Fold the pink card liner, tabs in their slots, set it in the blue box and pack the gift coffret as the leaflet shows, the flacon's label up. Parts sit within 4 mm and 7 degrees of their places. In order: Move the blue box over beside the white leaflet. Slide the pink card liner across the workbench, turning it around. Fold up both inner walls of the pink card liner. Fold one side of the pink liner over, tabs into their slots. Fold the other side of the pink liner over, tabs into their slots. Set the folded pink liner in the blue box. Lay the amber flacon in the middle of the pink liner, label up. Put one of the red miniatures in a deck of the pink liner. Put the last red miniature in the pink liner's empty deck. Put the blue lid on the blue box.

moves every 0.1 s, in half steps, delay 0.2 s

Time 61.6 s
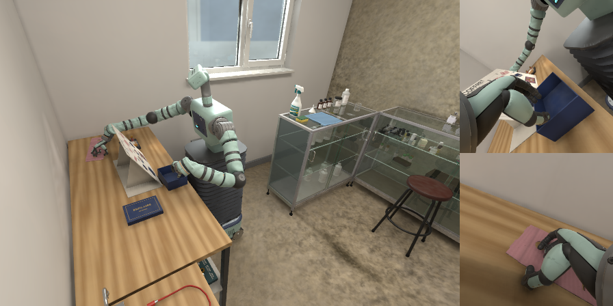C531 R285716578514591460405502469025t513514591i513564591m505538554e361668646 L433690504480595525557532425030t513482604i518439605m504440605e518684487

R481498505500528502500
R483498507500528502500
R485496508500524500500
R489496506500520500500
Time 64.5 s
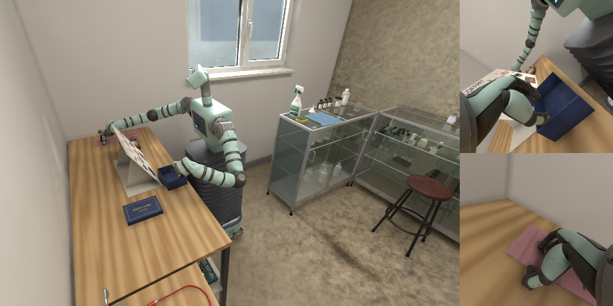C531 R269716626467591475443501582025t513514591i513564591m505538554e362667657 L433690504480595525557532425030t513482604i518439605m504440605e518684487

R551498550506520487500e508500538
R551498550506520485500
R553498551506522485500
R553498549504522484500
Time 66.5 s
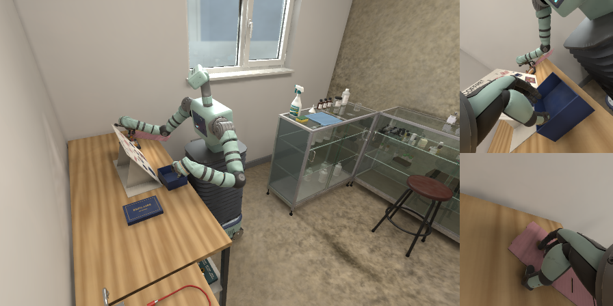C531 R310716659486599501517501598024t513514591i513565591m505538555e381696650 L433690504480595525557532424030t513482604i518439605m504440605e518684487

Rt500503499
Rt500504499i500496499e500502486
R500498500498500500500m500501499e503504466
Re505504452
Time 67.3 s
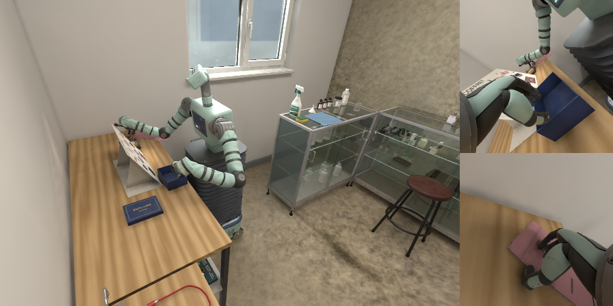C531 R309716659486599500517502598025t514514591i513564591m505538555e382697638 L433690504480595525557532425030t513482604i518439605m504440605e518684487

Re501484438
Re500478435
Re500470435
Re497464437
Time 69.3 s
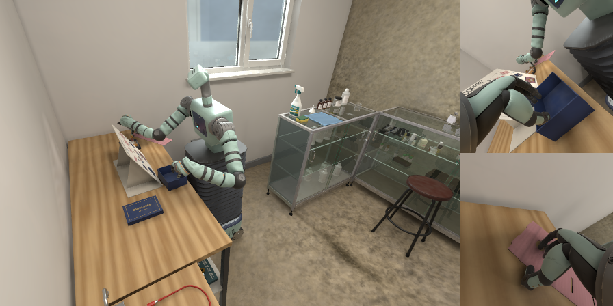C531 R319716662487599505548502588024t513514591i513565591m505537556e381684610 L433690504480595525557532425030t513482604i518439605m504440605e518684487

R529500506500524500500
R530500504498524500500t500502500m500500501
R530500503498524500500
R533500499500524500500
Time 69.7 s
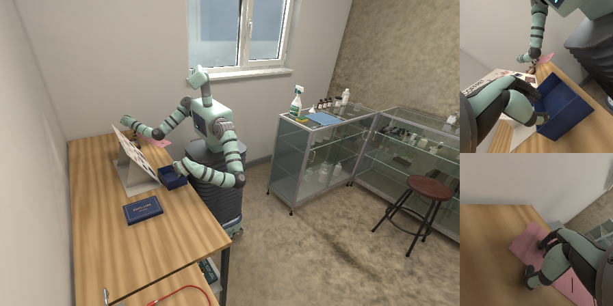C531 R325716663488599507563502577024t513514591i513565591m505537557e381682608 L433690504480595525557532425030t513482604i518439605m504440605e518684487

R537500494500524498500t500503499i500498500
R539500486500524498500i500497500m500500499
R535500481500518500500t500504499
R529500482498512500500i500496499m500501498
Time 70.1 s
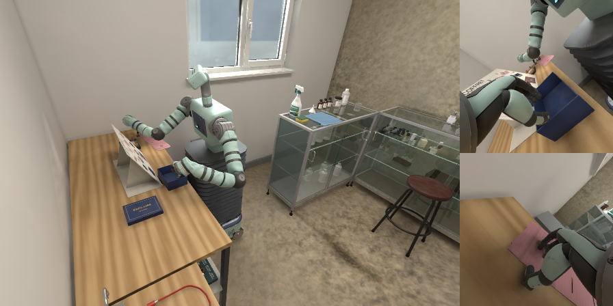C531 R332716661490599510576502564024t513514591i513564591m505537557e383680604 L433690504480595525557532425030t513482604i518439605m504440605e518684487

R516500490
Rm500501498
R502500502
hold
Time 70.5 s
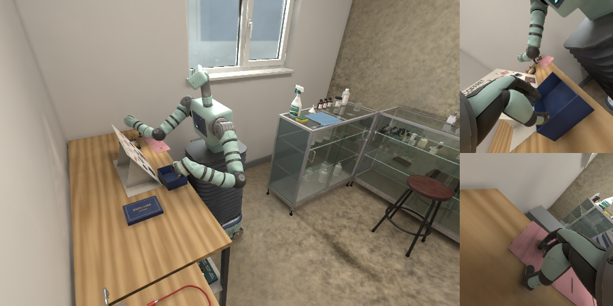C531 R336716659490599510580502560025t513514591i513564591m505538555e385679601 L433690504480595525557532425030t513482604i518439605m504440605e518684487

hold
R500500502500502500500e497486495
Re489462482
Re484442473
Re480434475
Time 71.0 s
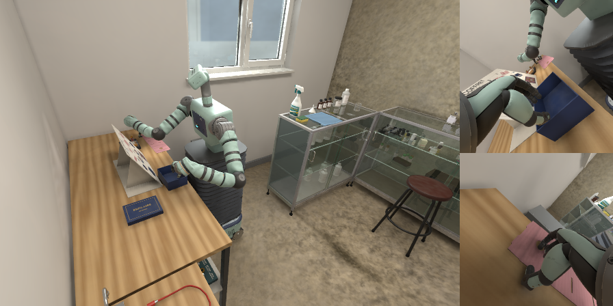C531 R336716659490599510580502559025t513514590i513564591m505538554e384675599 L433690504480595525557532425030t513482604i518439605m504440605e518684487

R500498502e479430479
Re478426485
R507498497498500500500i500497500e481434491
R516498488494504497500e493460491
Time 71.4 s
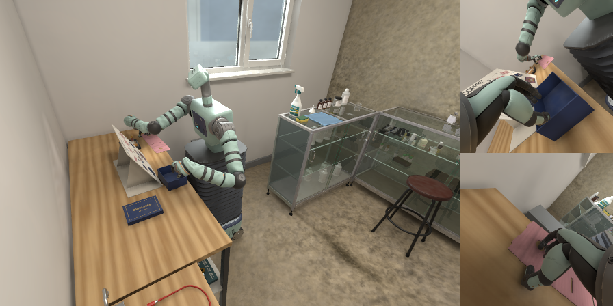C531 R336716659491599510580502559025t513514590i513565591m505538554e379660594 L433690504480595525557532425030t513482604i518439605m504440605e518684487

R525500480491508495500e499478492
R531500470487510492500t501504499
R534498465483510489500
R534500465480510487500i500496500
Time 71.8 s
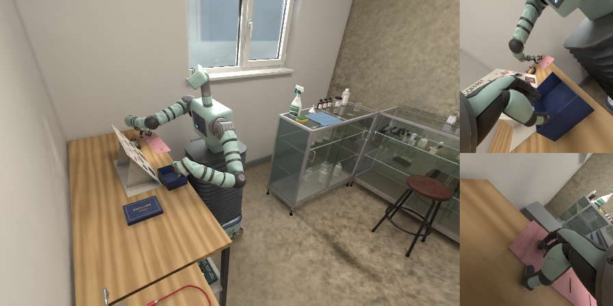C531 R341716654495600504583502555025t513514591i513564591m505538554e379652592 L433690504480595525557532425030t513482604i518439605m504440605e518684487

R532500462480508487500
R531500458479506489500
R531500454481504489500
R532500450485500492500
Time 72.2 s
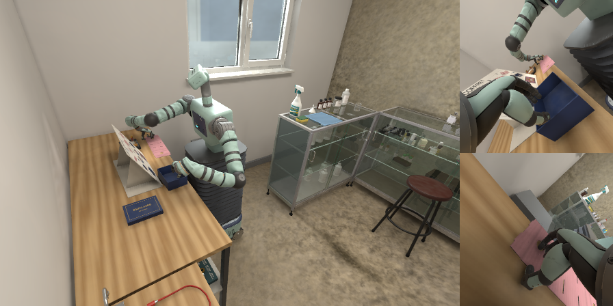C531 R349716644504599490586502550025t514514591i513564591m505538554e379647590 L433690504480595525557532425030t513482604i518439605m504440605e518684487

R532502448489500494500e517468482
R532502448491500495500e512452486
R530502448491500495500e510450489
R530502446489500494500e509454491
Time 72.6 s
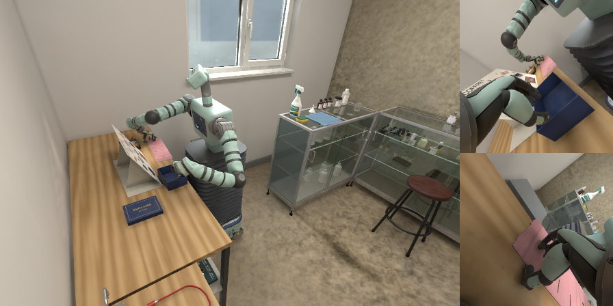C531 R356716632509598482587501550025t514514591i513564591m505538554e383639586 L433690504480595525557532425030t513482604i518439605m504440605e518684488

R528502446487498494500e509466493
R524502445485498492500e509482493
R510500445485498492500
R488500448
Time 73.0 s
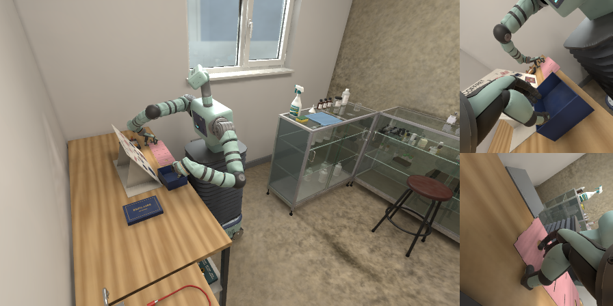C531 R362716620515595474586501551024t514514591i513564591m505538554e386631584 L433690504480595525557532425030t513482604i518439605m504440605e518684487

R472502455496498499500
R471502467e495510503
R477502480
hold
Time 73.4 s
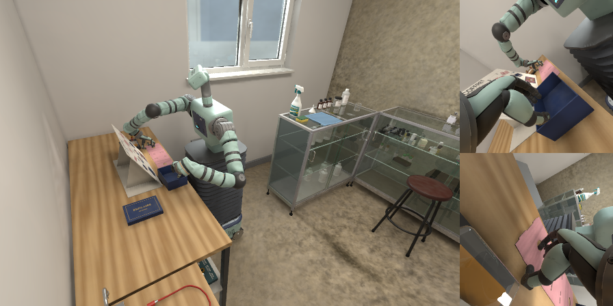C531 R358716609517594471585501553024t514514590i513564591m505538554e385631584 L433690504480595525557532425030t513482604i518439605m504440605e518684487

R496502499
R498502502500500502500
hold
hold
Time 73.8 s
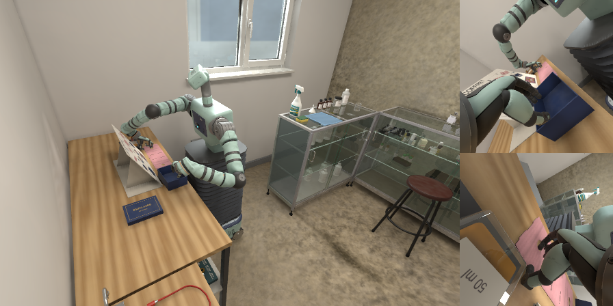C531 R357716608517594471585501553024t514514590i513564591m505538554e385631584 L433690504480595525557532425030t513482604i518439605m504440605e518684487

R500498502500500500500
hold
Rt499504499
hold
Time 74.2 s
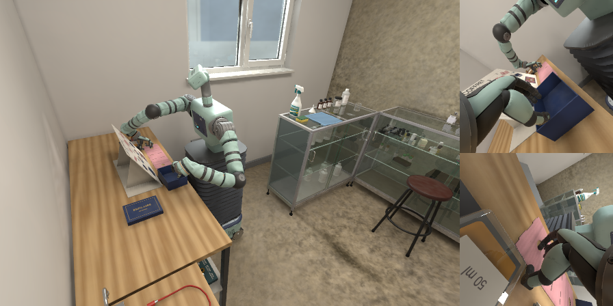C531 R357716608518594471585500553024t514514590i513564591m505538554e385631584 L433690504480595525557532425030t513482604i518439605m504440605e518684487

R502498502500500500500
hold
hold
hold
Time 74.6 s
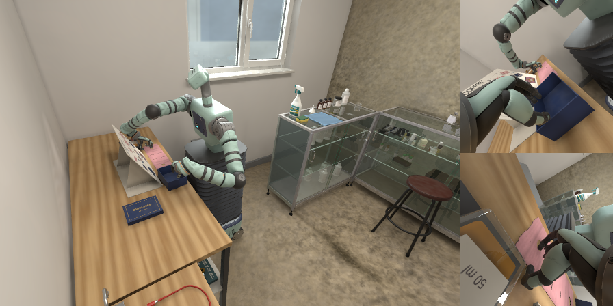C531 R357716608518594472585500553024t514514591i513564591m505538554e385631584 L433690504480595525557532425030t513482604i518439605m504440605e518684487

Rt500503499
R499500504498500502500t500501500i500499500
R497502504t500499500i500501500
R497502504498500502500t499498500i500502500
Ri500502500
Rt499497500i499503500
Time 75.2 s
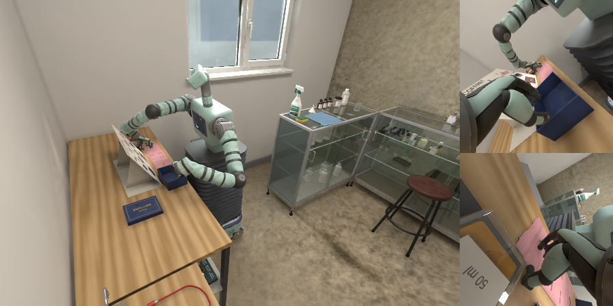C531 R357716608517594471585501553025t514514591i513565591m505538554e385631584 L433690504480595525557532425030t513482604i518439605m504440605e518684487

Rt499497501i499505501
R502500502t500497500i499505501
Rt499498500i499505501
R502500502i499505501
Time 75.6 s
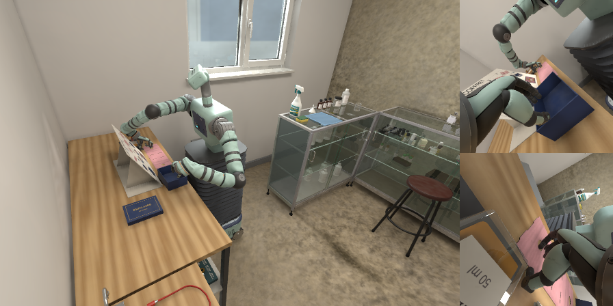C531 R356716608517594470585501553029t512511591i513567590m505538554e385631584 L433690504480595525557532425030t513482604i518439605m504440605e518684487

Rt500499500
Rt501500500
R502496502i499503502
R502484502504500503500
R502482502505500505500
Ri500498499m500499503
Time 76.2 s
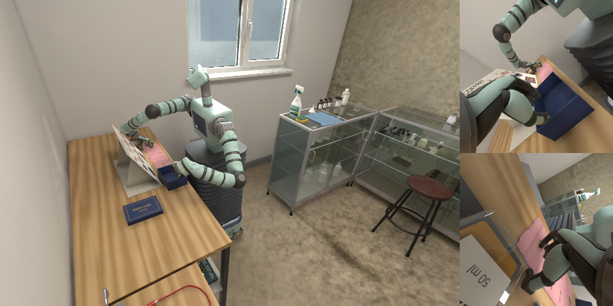C531 R356715608517594471585501553033t513510591i512572592m505538554e386630584 L433690504480595525557532425030t513482604i518439605m504440605e518684487

Rm500499505
Rm500499506
Ri500499500m500500505
hold
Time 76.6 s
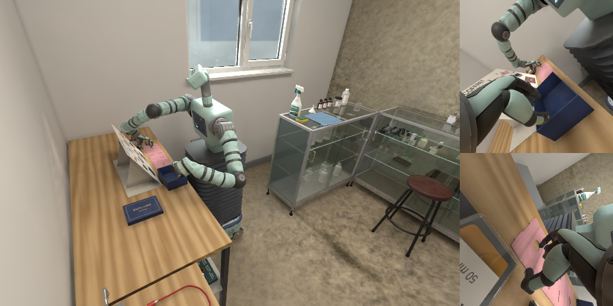C531 R356714608515595473585502553031t513510591i513571591m505537558e387630583 L433690504480595525557532425030t513482604i518439605m504440605e518684487

Rm500500502
R501498504
R499498504
hold
hold
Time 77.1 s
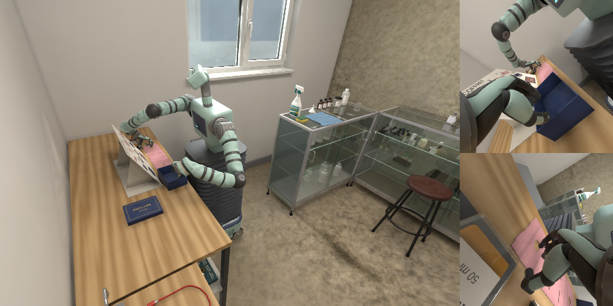C531 R356714608515595473585502553031t513510591i513570592m505536562e387630583 L433690504480595525557532425030t513482604i518439605m504440605e518684487

hold
R502494502 L502492502e501486494
R502482502e504492503 L502480502e510458485
R501466504e510484503 L502466502e515434484
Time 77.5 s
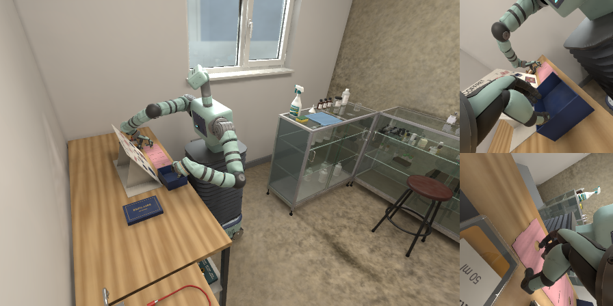C531 R356714608515595473585502553031t513510591i513570592m505536562e387630583 L433689504480595525557532425030t513482604i518439605m504440605e518683487

R501454504e511476506 L501454504e512422486
R502446502e511468508 L501444504e510420487
R502450502498500500500e509466509 L502448502e505430491
R502458502e505468509 L502456502e503442496
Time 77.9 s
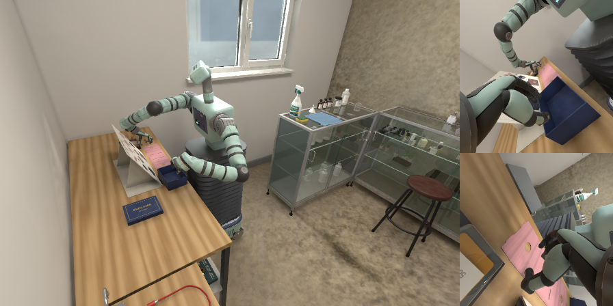C531 R356704608515595473585502553031t513510591i513570592m505536562e389624584 L433680504480595525557532424030t513482604i518439605m504440605e522666483

R500462502e505470509 L500460502e502450498
R500462502e505470509 L500462502e502452500
R500460502e505468509 L500460502e500450500
R501460504e503468509 L502460502e500450500
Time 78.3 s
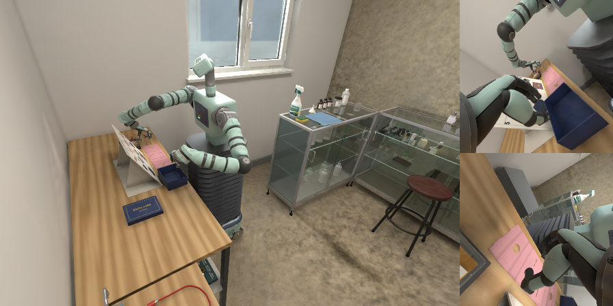C531 R356695608515595472585502553031t513510591i513570592m505536562e391616586 L433671504480595525557532425030t513482604i518439605m504440605e523654483

R501462504e503470509 L501462504e500452500
R501466504e503472509 L499462504e500452500
R500472502e501476508 L500468502e500456502
R500484502e501488506 L500482502e500468502
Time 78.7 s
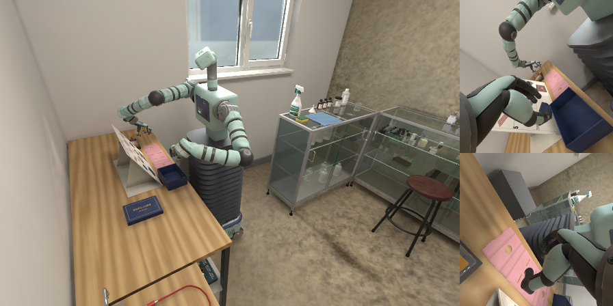C531 R356686608515595472585502553031t513510591i513570592m505536562e392609587 L433662504480595525557532425030t513482604i518439605m504440605e523643483

Re497500504
hold
Rt500499500
R502494502500500500500
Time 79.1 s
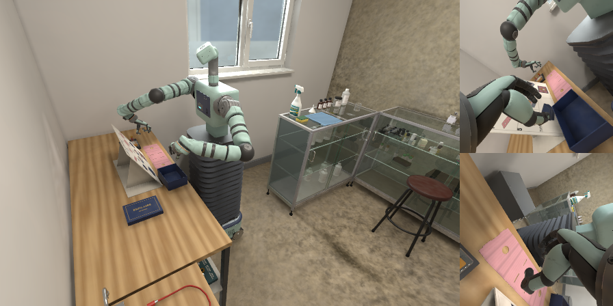C531 R356685608515595472585502553031t513510591i513570592m505536562e392608588 L433661504480595525557532425030t513482604i518439605m504440605e523639483

R502496502
R499496504
R490498511495500503500
R475500521489498508500e491518509
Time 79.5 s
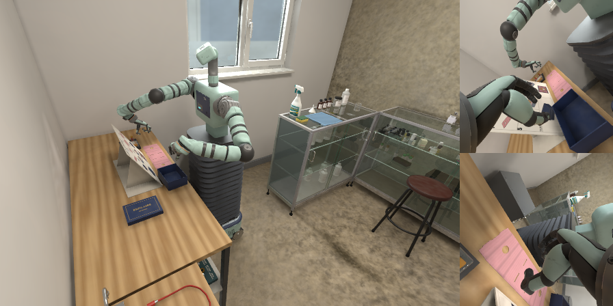C531 R356685608515595472585502553032t513509591i513570592m505536562e392608588 L433661504480595525557532425030t513482604i518439605m504440605e523639483

R457500530480492515500e488532512
R440496540472486522500e483540520
R424490549469478532500e478548527
R413482556468464540500e477556533
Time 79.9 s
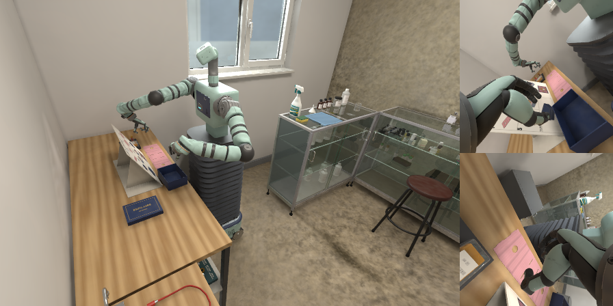C531 R346685614507591459580519556032t513509591i513570592m505536562e389614591 L433661504480595525557532425030t513482604i518439605m504440605e523639483

R409474557471450548500e478564537
R410464551476434553500e482568542
R418456538482420552500e487570545
R432456520491406549500e493572547 L502498502
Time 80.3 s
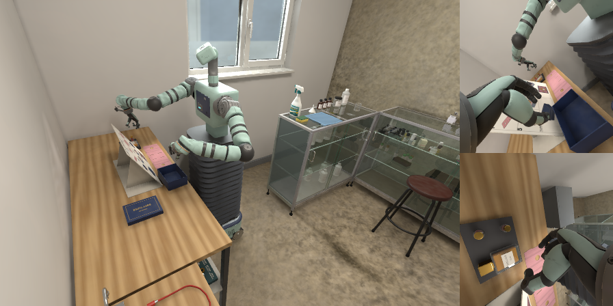C531 R326679625498581441543554572032t513509591i513570592m505536562e384627600 L433661504480595525557532425030t513482604i518439605m504440605e523639483

R451462505499398544500e499572546
R470472487505394535500e503566545
R485484476508396527500e506560543
R498496469509404520500e509552538
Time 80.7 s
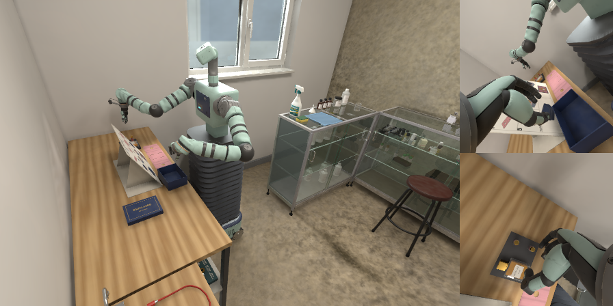C531 R315672626518582445465558574032t513509591i513570592m505536562e383642610 L433661504480595525557532425030t513482604i518439605m504440605e523639483

R506504471508418511500e509542534
R511508477507436507500e508532525
R510506485505458505500e508520517
R507502493502480502500e502510510
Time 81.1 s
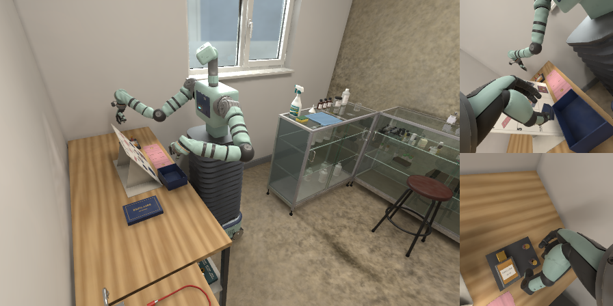C531 R316673620537588470422547541032t513509591i513570592m505536562e385652617 L433661504480595525557532424030t513482604i518439605m504440605e523639483

Re499502504
R500498502498498500500
hold
hold
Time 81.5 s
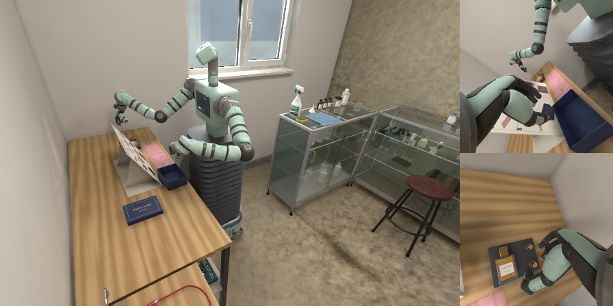C531 R317674619540588474418546534032t513509591i513570592m505536562e386653618 L433661504480595525557532424030t513482604i518439605m504440605e523639483

R499496504500500502500
R493490505499492506500
R480478509498478516500
R468466511498460528500e485512546
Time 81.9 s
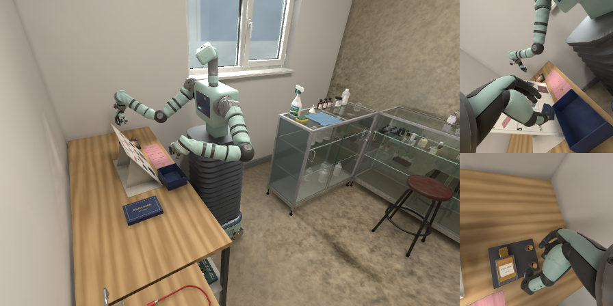C531 R316673619538589475416545531032t513509591i513570592m505536562e385653619 L433661504480595525557532425030t513482604i518439605m504440605e523639483

R460456510500440538500e482518570
R463450505505420545500e481516588
R475452492511402548500e483514605
R495466477517386549500e489512618
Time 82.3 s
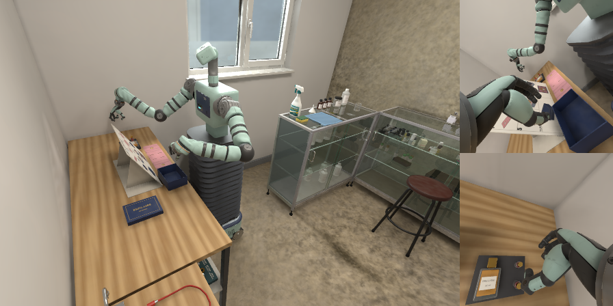C531 R307664621520597490402520490032t513509591i513570592m505536562e382656633 L433661504480595525557532425030t513482604i518439605m504440605e523639483

R525494465522374544500e497506627
R558528460523368534500e504496634
R590564463519368519500e510484635
R618592479512376504500e517474628
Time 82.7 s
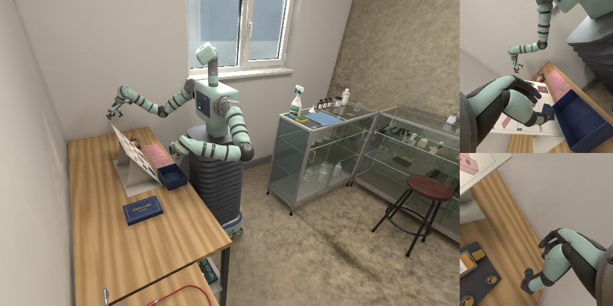C531 R310663614485598511448502415032t513509591i513570592m505536562e381657660 L433661504480595525557532424030t513482604i518439605m504440605e523639483

R637606504502390488500e523466617
R644606525495408477500e525460603
R640594541490428470500e524456586
R624576549487450468500e520456570
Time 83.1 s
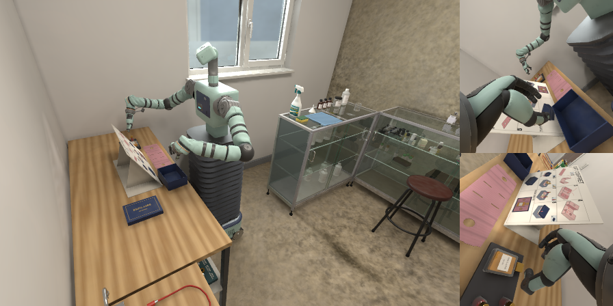C531 R339686613483599501529506404032t513509591i513570592m505536562e386650686 L433661504480595525557532424030t513482604i518439605m504440605e523639483

R602554547488468472500e518462553
R575536537491480478500e513472534
R545520525494490485500e507482519
R521506511e501492506
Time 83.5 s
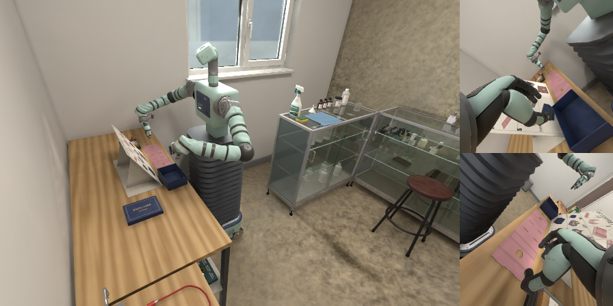C531 R362699622503600491554491416032t513509591i513570592m505536562e390642699 L433661504480595525557532424030t513482604i518439605m504440605e523639483

R508500503
hold
hold
hold
hold
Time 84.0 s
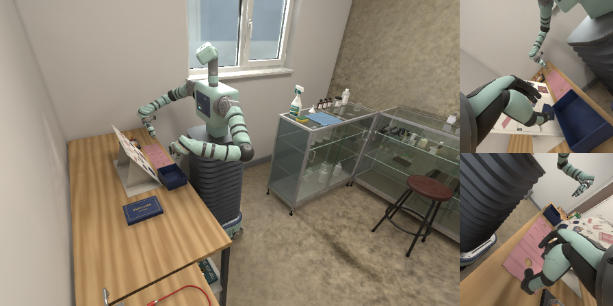C531 R364700624507599490554488417032t513509591i513570592m505536562e390641700 L433661504480595525557532424030t513482604i518439605m504440605e523639483

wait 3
E503505
E512526
R502496500 E525553
E534574
E534574
R502498500 E525554
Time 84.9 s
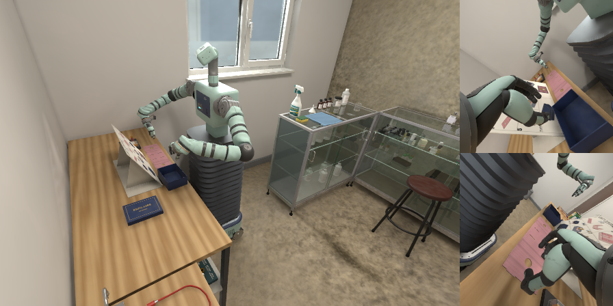C531 R364700623507599490554488417032t513509591i513570592m505536562e390641700 L433661504480595525557532424030t513482604i518439605m504440605e523639483

hold
hold
hold
hold
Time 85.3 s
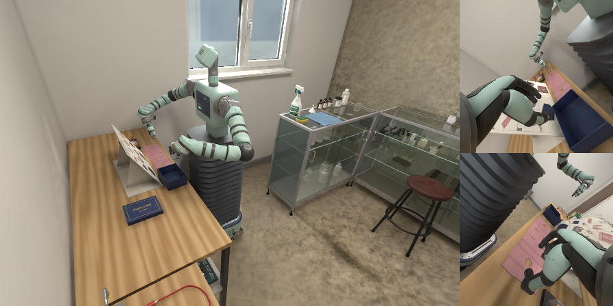C531 R364700623507599490554488417032t513509591i513570592m505536562e390641700 L433661504480595525557532424030t513482604i518439605m504440605e523639483

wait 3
Lt500502501i500497501m500502499
Lt500510502i499489502m500512491
Lt500519501i497479501m501523475
Lt500524498i495477498m501520466
Lt500520497i496483496m501511468
